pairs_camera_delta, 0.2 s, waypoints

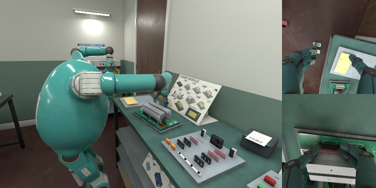R 134 91 1057, -25 96 17, 68 29 -67, 60, tips 0 -40 146, 12 37 147, -12 38 147. L -281 -151 1286, -3 95 31, 83 -14 54, 105, tips 0 62 145, 12 -61 147, -12 -61 147. Base. Camera 482, 2 -95 -31

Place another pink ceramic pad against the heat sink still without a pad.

R: position x=+2 y=-4 z=+0 grip=+1 thumb thumb_x=+0 thumb_y=+0 thumb_z=+0 index index_x=+0 index_y=+1 index_z=+0 middle middle_x=+0 middle_y=+0 middle_z=+0 | L: position x=+0 y=+0 z=+0 rotation rx=-0.2 ry=+0.2 rz=-0.1 grip=-1 thumb thumb_x=+0 thumb_y=+0 thumb_z=+0 index index_x=+0 index_y=+0 index_z=+0 middle middle_x=+0 middle_y=+0 middle_z=+0 | base forward=+0 left=+0 turn_left=+0.0
